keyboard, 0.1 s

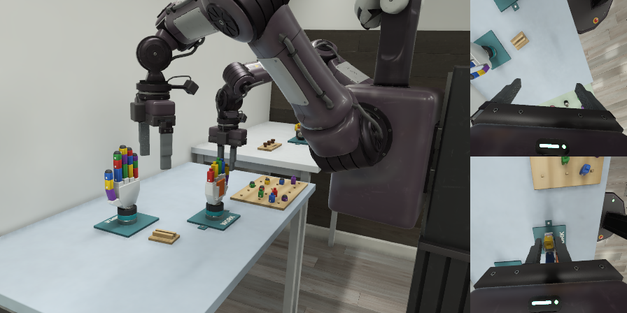R -12 311 1122, 0 100 1, 91 0 -42, 27. L -161 196 759, 0 100 0, 54 0 -84, 110. Base. Camera 466, 1 24 97, 100 -5 0

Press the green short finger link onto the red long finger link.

R> d6 r10 w6 q1
